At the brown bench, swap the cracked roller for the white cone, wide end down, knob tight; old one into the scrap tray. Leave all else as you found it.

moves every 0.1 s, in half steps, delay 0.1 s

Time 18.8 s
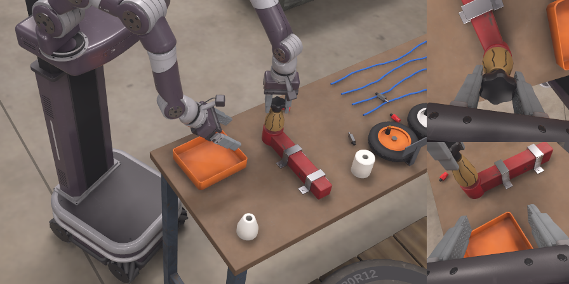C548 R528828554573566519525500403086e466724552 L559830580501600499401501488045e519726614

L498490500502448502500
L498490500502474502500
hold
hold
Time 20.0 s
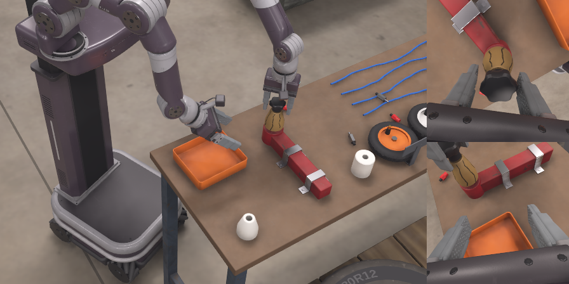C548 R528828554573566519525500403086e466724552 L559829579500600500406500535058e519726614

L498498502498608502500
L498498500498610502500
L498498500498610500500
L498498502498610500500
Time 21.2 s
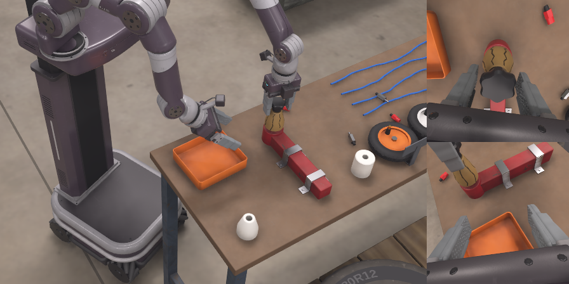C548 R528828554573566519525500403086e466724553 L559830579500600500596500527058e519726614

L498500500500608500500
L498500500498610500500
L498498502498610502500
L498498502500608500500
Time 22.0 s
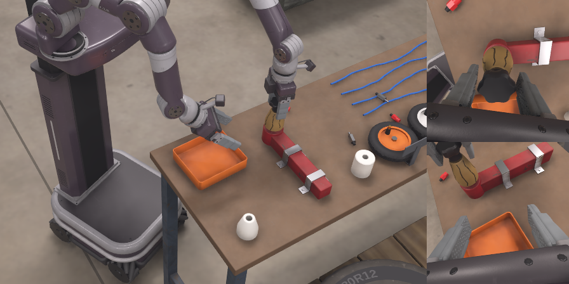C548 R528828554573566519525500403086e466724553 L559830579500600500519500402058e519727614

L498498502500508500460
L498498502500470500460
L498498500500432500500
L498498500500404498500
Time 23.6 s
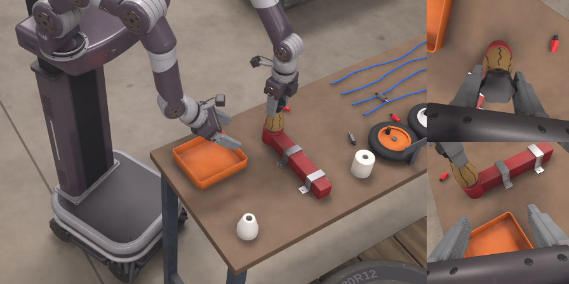C548 R528828554573566519525500403086e466724553 L558830580499600499557501582046e519727615

L500490500504392498500
L500490500504390498500
L500490500506390500500
L500490500506392500500
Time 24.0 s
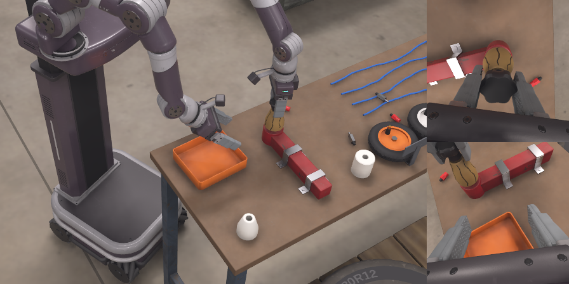C548 R528827554573566519525500403086e466724553 L559830580500600498477502597046e519726615

L500490500504392500500
L500490500502392502500
L500490500502390502500
L500490500502390502500
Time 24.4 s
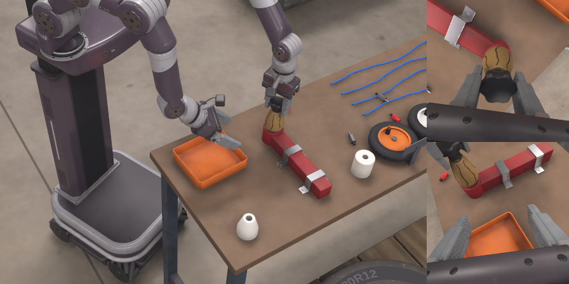C548 R528828554573566519525500403086e466724553 L559830580501600499413501549046e519726615

L500492500502390502500
L500492500502396502500
L500492500500422502500
L500492500500448500500
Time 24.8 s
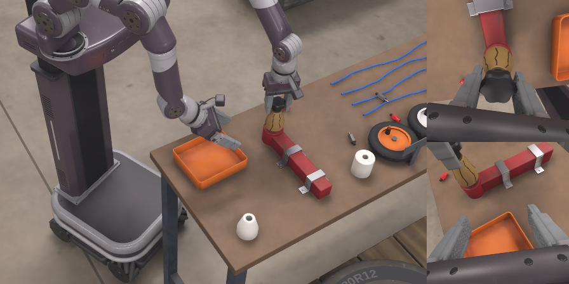C548 R528827554573566519525500403086e466724553 L559830580500600500405500469046e519727614

L500492500500474500500
L500492500500492500500
hold
hold
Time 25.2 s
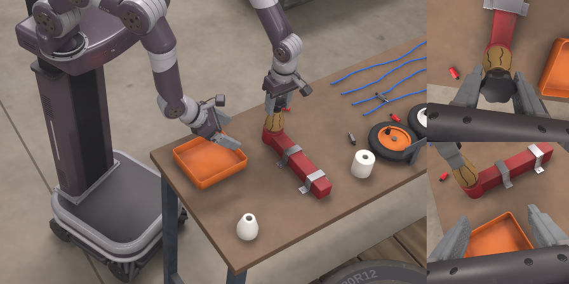C548 R528828554573566519525500403086e466724553 L559830580500600500415500447046e519727614

L500492500500518500512
L500492500500540500500
L498494500500570502500
L496500502500596502500
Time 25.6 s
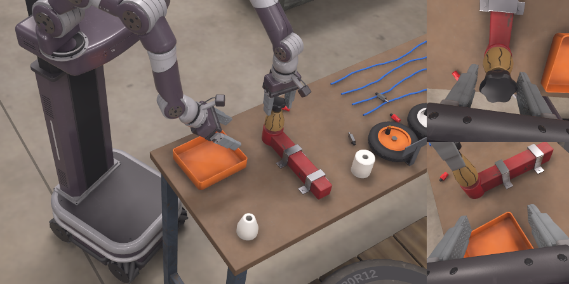C548 R528827554573566519525500403086e466724553 L559829579501600500409501459058e519726614

L498500502498606500500
L498498502498608500500
L496498502500610502500
L496500502500610502500
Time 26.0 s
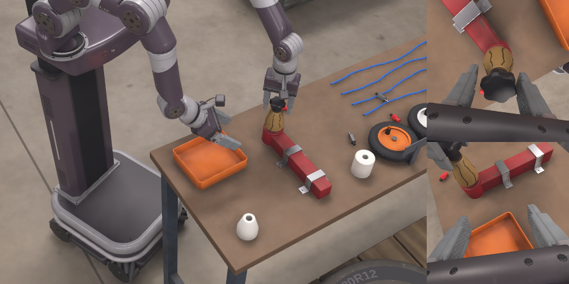C548 R528828554573566519525500403086e466724553 L559829579500600500406500534058e519726615

L498500502500608500500
L498498502498606500500
L498498500498608502500
L498500500500608502500
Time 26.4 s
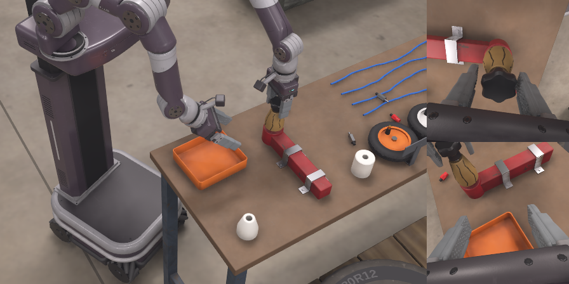C548 R528828554573566519525500403086e466724553 L559829580500600500462500592058e519726615

L498500502500608500500
L498498502498608500500
L498498502498608500500
L498498502500608500500
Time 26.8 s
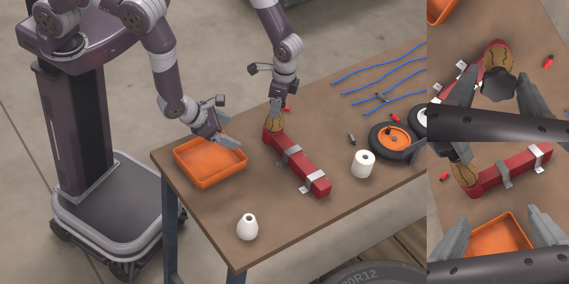C548 R528828554573566519525500403086e466724553 L559829579500600500542500591058e519727615

L498498502500608500500
L498500500500608502500
L498500500500608502500
L498498502498610500500
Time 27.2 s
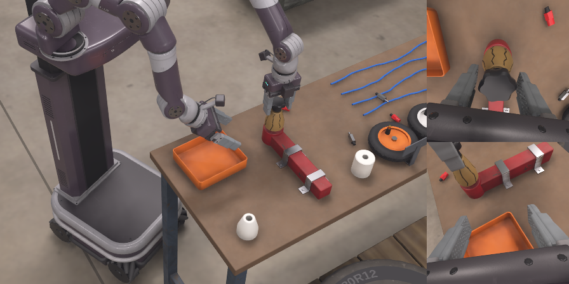C548 R528828554573566519525500403086e466724553 L559829579500600500595500531058e519727614

L498498502498608500500
L498498502500608500500
L498498500500608500500
L498498500498608500500
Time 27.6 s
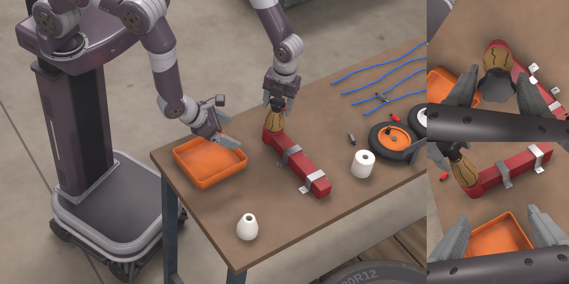C548 R528828554573566519525500403086e466724553 L559830580500600500587500451058e519727614

L498500502498608500500
L498498502498608500500
L498498502500608500500
L498498500500604500500
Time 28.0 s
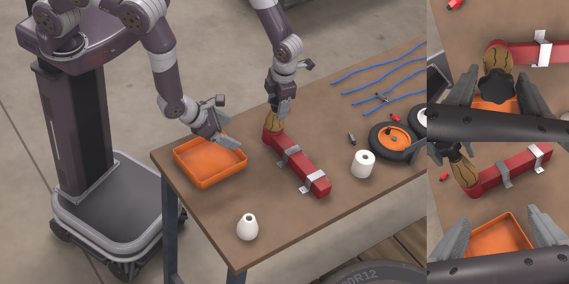C548 R528828554573566519525500403086e466724553 L559830580500600500523500403058e519727615

L498500500498580502500
L498498502498548500460
L498498502500508500460
L498498500500470500460
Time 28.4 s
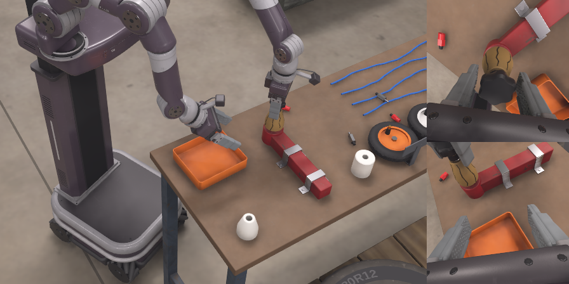C548 R528828554573566519525500403086e466724553 L559830580500600500464500407058e519727615

L498498500500432500490
L498498500502406500490
L498498500502394498490
L498496500502390498500
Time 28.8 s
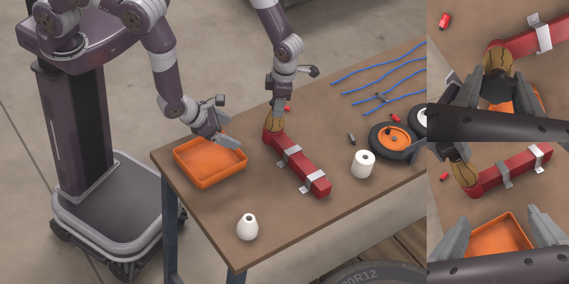C548 R528827554573566519525500403086e466724553 L559830580500600500508500400045e519727615

L498496500502392500500
L498494498504392500500
L498494498504392500500
L498492498504392500500
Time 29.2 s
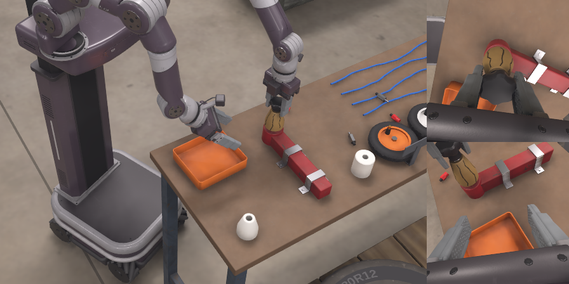C548 R528827554573566519525500403086e466724553 L559830580500600499579499439045e519727615

L498492498504392500500
L500490498504392500500
L500490498502392500500
L500490498502390500500
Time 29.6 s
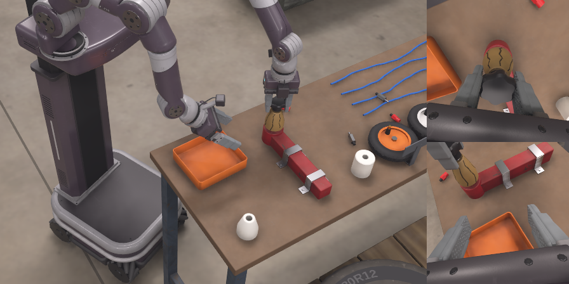C548 R528828554573566519525500403086e466724553 L559830580500600500599500516045e519727615

L500490498502392500500
L502490498502392500500
L502490498502392500500
L502490498502392500500
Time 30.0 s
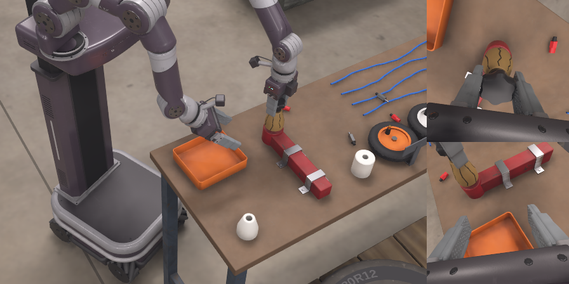C548 R528827554573566519525500403086e466724553 L558829580500600500555500584045e519727615

L502490498502390498500
L502490500502392498500
L502490500502392500500
L502490500504392500500
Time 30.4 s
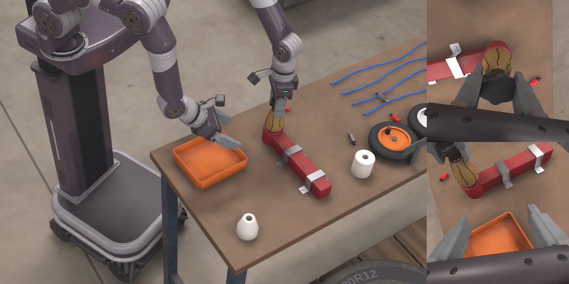C548 R528828554573566519525500403086e466724553 L558829580500600499476501597045e518727615

L502490500504392500500
L502490502504392500500
L502490502504392500500
L500490502504392500500
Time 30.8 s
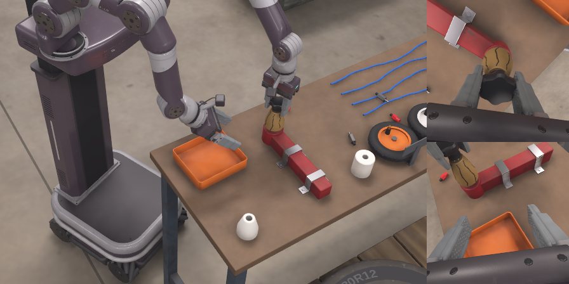C548 R528828554573566519525500403086e466724553 L558829579500600499412501548045e518727615

L500490502504390500500
L500490502504396502500
L500490502502420502500
L498490502502450500500
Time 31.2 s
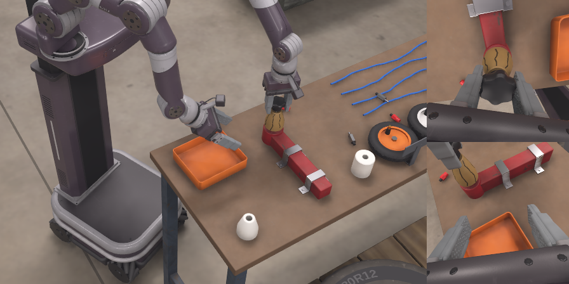C548 R528828554573566519525500403086e466724553 L559829579500600499405500469045e518727615

L498492502502474500500
hold
hold
L498492502502518502513
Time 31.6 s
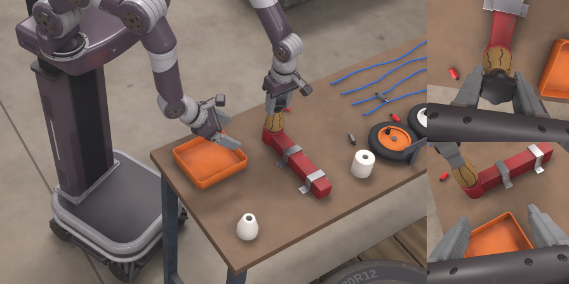C548 R528828554573566519525500403086e466724553 L559829579501600499415500447045e518727615

L498492502502540502500
L498492502500570502500
L496500502500596502500
L498502502500606500500
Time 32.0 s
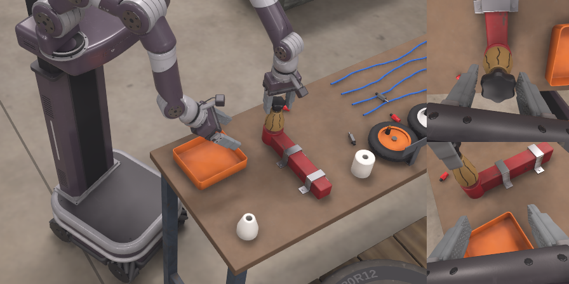C548 R528827554573566519525500403086e466724553 L559828579500600500403500475058e518727615

L498500502498610500500
L498498502498610502500
L496498502500608502500
L496500502500608500500
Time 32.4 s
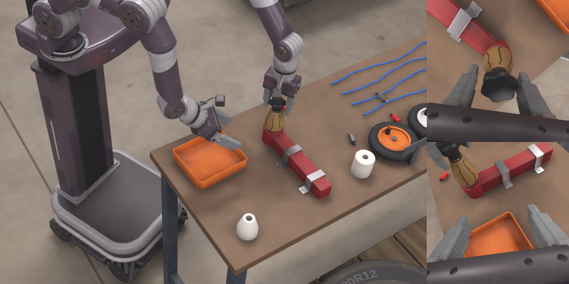C548 R528828554573566519525500403086e466724553 L559829579500600500416500554058e519727615

L498500500498610500500
L498498500498608500500
L498498502500608500500
L498498502500610500500
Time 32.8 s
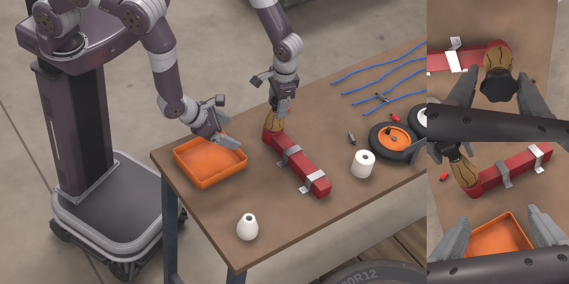C548 R528828554573566519525500403086e466724553 L559829579500600500483500599058e518727615

L498500502500608502500
L498500502500608502500
L498498502498610500500
L498498500498610500500
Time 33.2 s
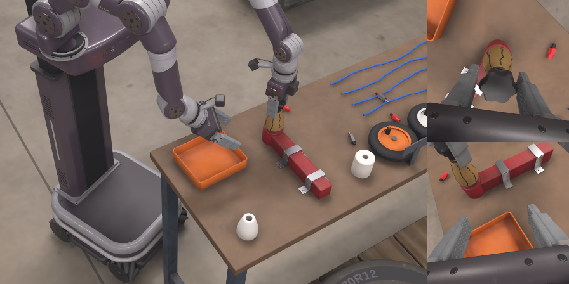C548 R528828554573566519525500403086e466724553 L559829580500600500561500579058e519727615

L498498500500610500500
L498498502500608500500
L498498502498608502500
L498500502500608502500
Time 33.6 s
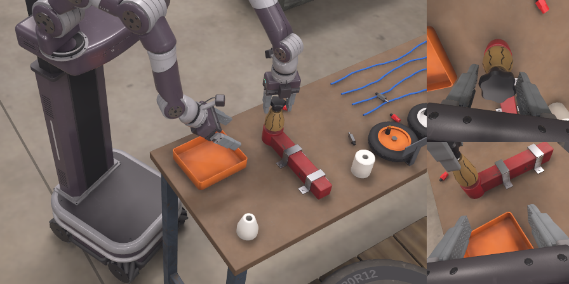C548 R528828554573566519525500403086e466724553 L559829579500600500600500508058e518727615

L498500500500610500500
L498498500498610500500
L498498502498608500500
L498498502498610500500
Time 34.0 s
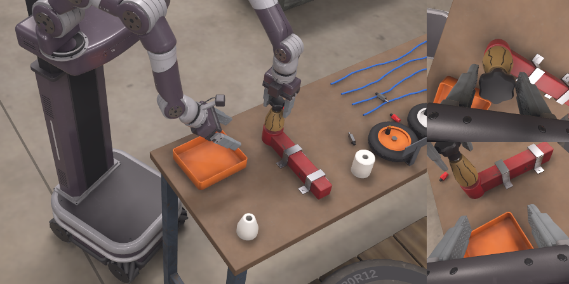C548 R528828554573566519525500403086e466724553 L559829579500600500573500432058e519728615

L498498500498604500500
L498498500500580500500
L498498502500550500460
L498498502500508500460
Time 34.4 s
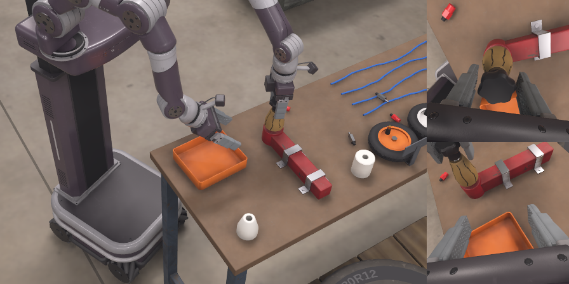C548 R528828554573566519525500403086e466724553 L559829579500600500508500400058e518728615

L500498500500470500460
L500498500500432498490
L500498500500402498490
L500498500500392498490
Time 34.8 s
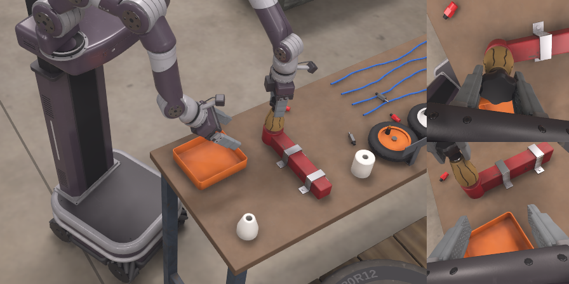C548 R528827554573566519525500403086e466724553 L559829580500600500526500403045e519728615

L500496500502390498500
L500496500502388498500
L500494500502390498500
L500494500502390498500
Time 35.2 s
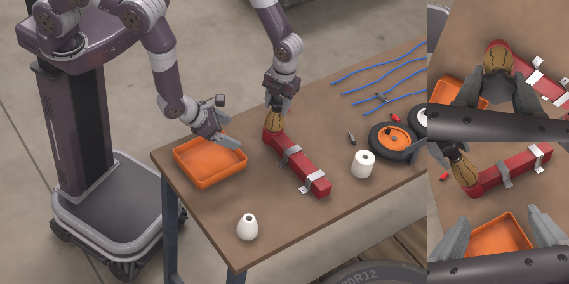C548 R528828554573566519525500403086e466724553 L559829580499600499588500453045e519728615

L500492500504390498500
L500492500504390500500
L500490500504390500500
L500490500504390500500
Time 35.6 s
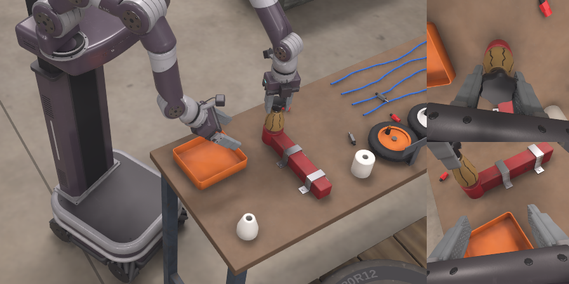C548 R528828554573566519525500403086e466724553 L559829580500600499594501534045e518727615

L500490500504390500500
L500490500504390500500
L500490500504392500500
L500490500504390500500
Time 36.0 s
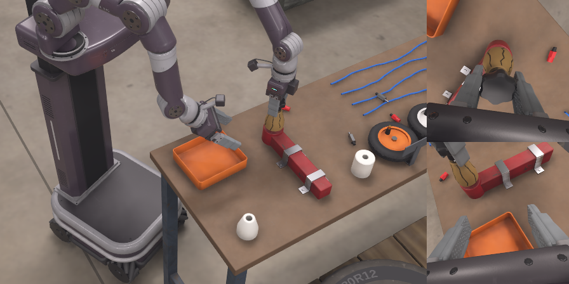C548 R528828554573566519525500403086e466724553 L558829580500600499539501592045e518727615

L500490500504390500500
L500490500504390500500
L500490500504390500500
L500490500504390502500
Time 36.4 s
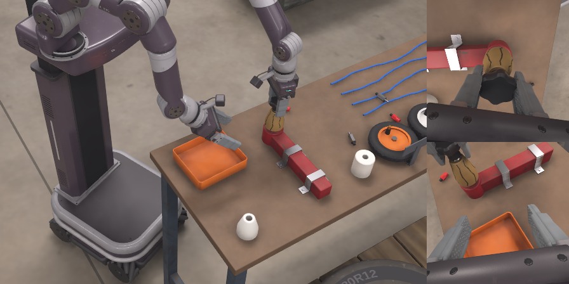C548 R528828554573566519525500403086e466724553 L559829580500600498458502591045e518727615

L500490500504390502500
L500490500504390502500
L500490500504390502500
L498496502502390500500
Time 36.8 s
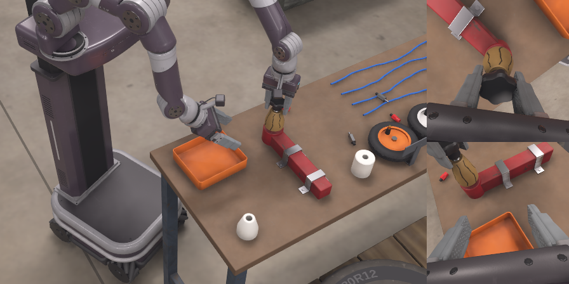C548 R528827554573566519525500403086e466724553 L559828579500600500405501530045e518727615

L498498500500394498500
L498498500500420500500
L498498502500448500500
L498498502500474498500
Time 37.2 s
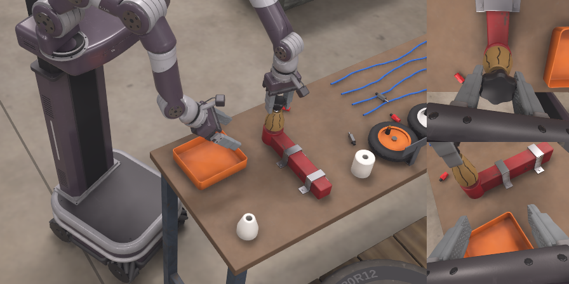C548 R528828554573566519525500403086e466724553 L559828579500600500410500457045e518727615

hold
L498498500500500500500
hold
L498496502
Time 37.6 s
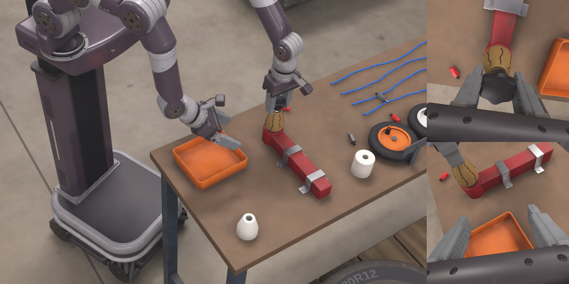C548 R528828554573566519525500403086e466724553 L559828579500600500415500447045e518727615

L498484502
R500498504 L498472502
R513500517500496500500 L502456502500500498500
R531504534500490502500 L508448505498498496500
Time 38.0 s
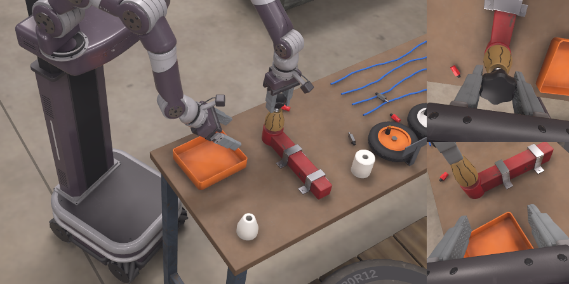C548 R528828554573566519525500403086e466724553 L559825580500600500415500447045e518725616

R550508552500486502500 L527460512489494489500
R565510565498482502500 L546478519482490479500
R567514565498482502500 L554490524480488473500
R563518557500484500500 L554496524480488471500
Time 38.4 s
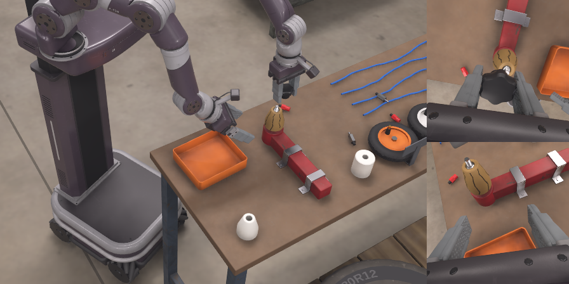C548 R539830565570567526535500406086e473728559 L565817582509599493418503443045e517718620

R554522548500488500500 L554498522482490471500
R547524538500492500500 L552498522482490471500
R543528531498492500500 L554496524482488471500
R542532527498494500500 L554496526482488469500
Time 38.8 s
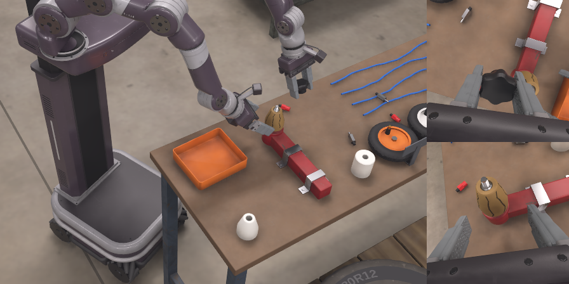C548 R552835576566568532543500410086e480736565 L577817587530593480424511436045e518715626

R538530523500496500500 L554496526482490469500
R527524516500496500500 L554496526484490469500
R515514509 L554496524486490471500
R502502502 L548494522486492473500
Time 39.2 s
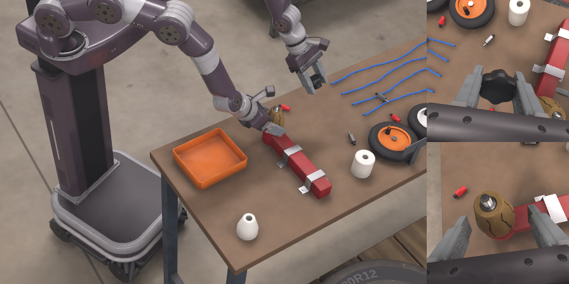C548 R560842581564569535547500412086e484745568 L590817592552580471433517428045e520718631

L536494519488494477500
L523494512493496485500
L509496507497498492500
L500498502
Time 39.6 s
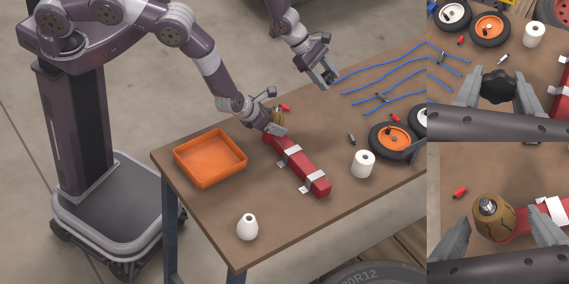C548 R561842581564568535548500412086e484746568 L599816596565568468440521423045e523721634

hold
hold
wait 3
L496496498
hold
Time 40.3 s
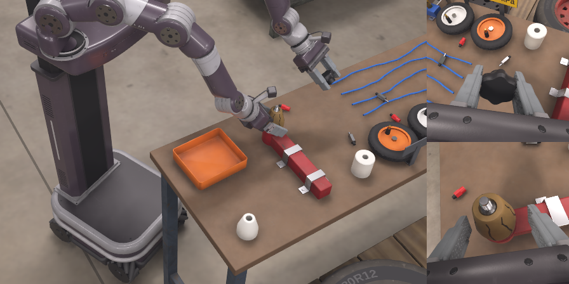C548 R561842581564568535547500412086e484746568 L599816596566568467440522423045e523722634

L498498498
hold
hold
R502494506500500500482 L496496500
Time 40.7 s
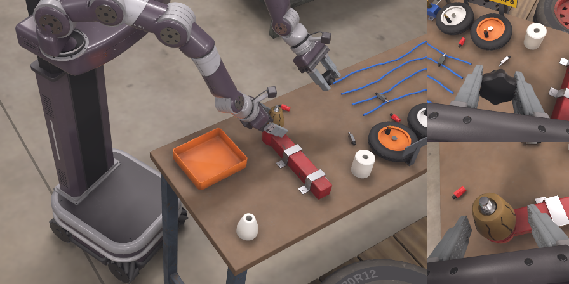C548 R561842581564568535547500412086e484746568 L599816596566568468440522423045e523722633

R507492513500500500460
R505492510500500498460
R504494504500500498490
R504494504500500498490
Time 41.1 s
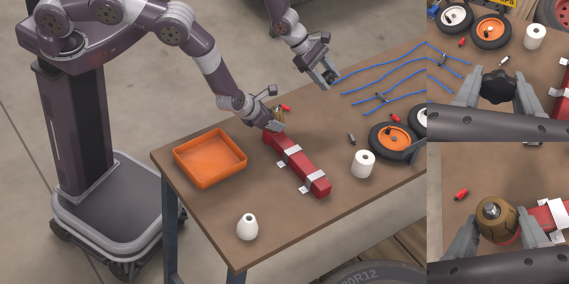C548 R561842583564568534547500412057e484746569 L599816596566568467440522423045e523722633

R504492504500500498490
R504478504
R504458504
R504438504
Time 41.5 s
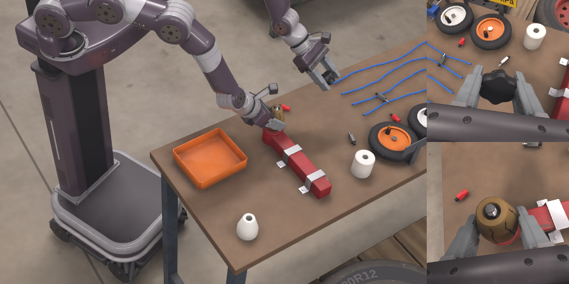C548 R561839583564569534547500412057e484745570 L599816596566568468440522423045e523722633

R504426504e494472500 Le510496495
R504422504
R506422504
R506438504
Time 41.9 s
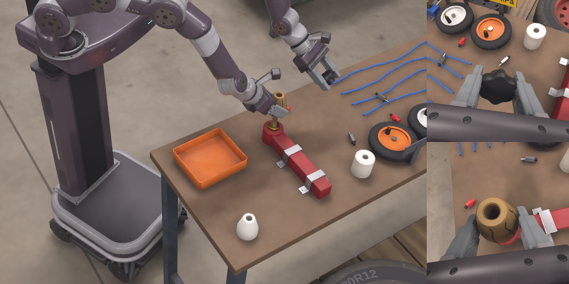C548 R562825583564569534547500412057e481733570 L599816596566568468440522423045e524721633

R500458500
R498476498
hold
R496496500
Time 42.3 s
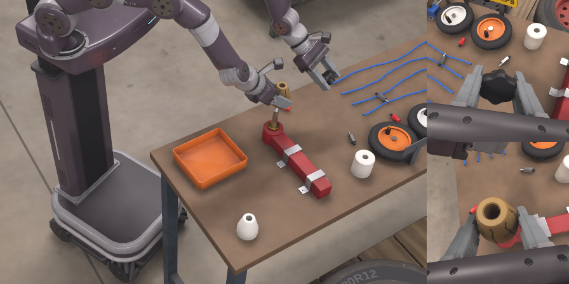C548 R563817583565568534547500412057e479727571 L599816596566568467440522423045e524721633

hold
R494496498
R479492492500502500500
R462490481500504500500
R439494469500506500500
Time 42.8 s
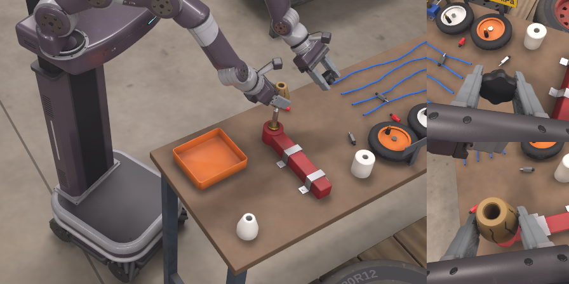C548 R561817582565568534547500412057e478725570 L599816596566568467440522423045e524721633

R423500458502510500500
R416512454502512500500
R414526455500512500500
R418536456500512500500
